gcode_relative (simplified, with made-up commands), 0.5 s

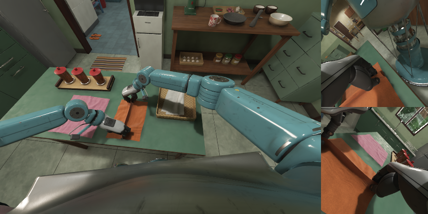R 503 123 817, 1 0 -100, 20 98 0, 0, tips 16 46 121, 20 59 125, 4 59 123. L 313 171 819, 0 0 -100, 20 98 0, 0, tips 16 -44 122, 21 -58 125, 4 -59 124. Base. Camera 135 -7 1348, 51 -5 -86, -10 -100 0

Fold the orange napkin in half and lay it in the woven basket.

T1 G91 G1 X0.9 Y0.1 Z35.9
T1 M100 (thumb) -0.1 1.6 -0.4
T1 M100 (index) 0.5 -0.9 -0.7
T1 M100 (middle) -0.1 -1.0 0.2
T2 G91 G1 X0.2 Y0.1 Z35.3
T2 M100 (index) 0.3 1.9 -0.5
T2 M100 (middle) 0.2 1.7 0.0
